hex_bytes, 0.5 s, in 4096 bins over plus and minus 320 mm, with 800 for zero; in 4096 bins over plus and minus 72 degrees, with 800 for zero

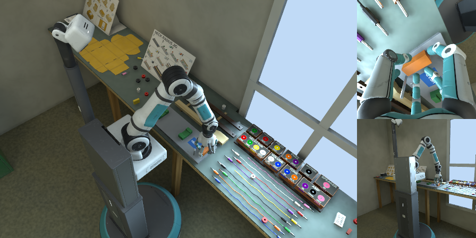R 205 1393 887, 1 100 -1, -68 1 73, 42, tips 0 -30 146, 48 -16 147, 16 23 147, -17 23 147, -48 -15 146. Base. Camera 1446, 3 78 62, 100 -3 0

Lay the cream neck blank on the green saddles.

8067FE62E7EF7F9801BBD800800800800800800800800800800800800800800800800800800
